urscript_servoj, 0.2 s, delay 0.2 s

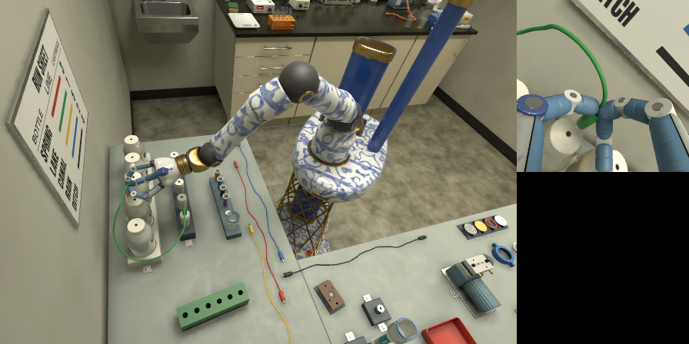R joints 24 48 -22 105 -2 -49 97, 589 -457 1032, 74 -64 -22, -61 -77 18, 1, tips 0 -13 133, 2 1 131, -8 6 132. Torso joints 586. Base. Camera 920 17 1706, -64 -20 -74, -43 89 13
servoj([0.4131, 0.8419, -0.3831, 1.8408, -0.0361, -0.8477, 1.6952])
rq_move(253)
set_thumb([0.000, -0.013, 0.133])
set_index([0.002, 0.001, 0.131])
set_middle([-0.008, 0.006, 0.132])
set_torso([0.586])
set_base([0.000, 0.000, 0.0000])

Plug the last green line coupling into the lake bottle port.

rq_move(255)
set_thumb([0.000, -0.006, 0.129])
set_index([-0.005, -0.003, 0.126])
set_middle([-0.001, 0.001, 0.126])
